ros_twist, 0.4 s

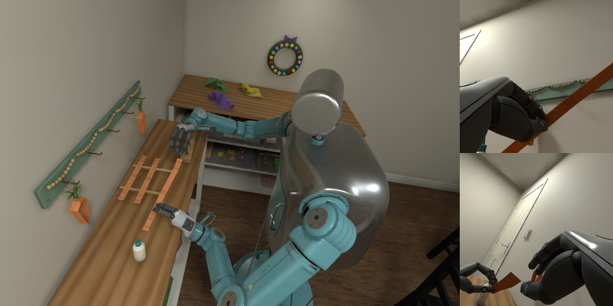R 532 -126 210, 6 82 -57, 35 52 78, 23, tips 15 28 124, 21 65 125, 4 66 125. L 552 72 107, 93 -36 -10, -24 -39 -89, 0, tips 15 -42 123, 22 -52 125, 5 -52 125. Base. Camera 366 619 825, -3 -79 -62, -99 -7 14

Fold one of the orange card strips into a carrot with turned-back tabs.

right_twist: {linear: {x: -0.036, y: 0.016, z: -0.006}, angular: {x: 0.03, y: -0.03, z: -0.23}}
right_gripper: {position: 0.021}
right_thumb: {thumb_x: 0.000, thumb_y: 0.005, thumb_z: 0.000}
right_index: {index_x: 0.000, index_y: -0.003, index_z: 0.000}
right_middle: {middle_x: 0.000, middle_y: 0.000, middle_z: 0.000}
left_twist: {linear: {x: 0.000, y: 0.000, z: 0.000}, angular: {x: 0.00, y: 0.00, z: 0.00}}
left_gripper: {position: 0.000}
left_thumb: {thumb_x: 0.000, thumb_y: 0.000, thumb_z: 0.000}
left_index: {index_x: 0.000, index_y: 0.000, index_z: 0.000}
left_middle: {middle_x: 0.000, middle_y: 0.000, middle_z: 0.000}
cmd_vel: {linear: {x: 0.000, y: 0.000}, angular: {z: 0.000}}
